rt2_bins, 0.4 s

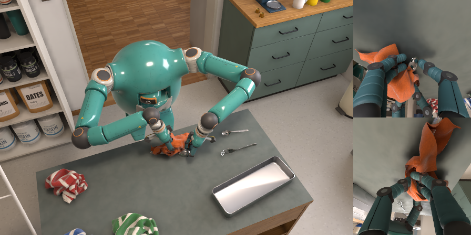R 444 -8 916, 12 32 -94, -99 0 -13, 0, tips 0 -6 146, 12 5 147, -12 3 146. L 470 68 890, -14 -32 -94, 93 -38 -1, 24, tips 0 21 145, 12 -20 146, -12 -19 147. Base. Camera 1253 -253 2101, -62 21 -76, 33 95 -1

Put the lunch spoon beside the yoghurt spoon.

0 128 128 128 128 128 128 255 128 128 128 128 128 128 128 128 128 128 126 124 128 128 128 207 128 128 128 128 128 128 128 128 128 128 128 128
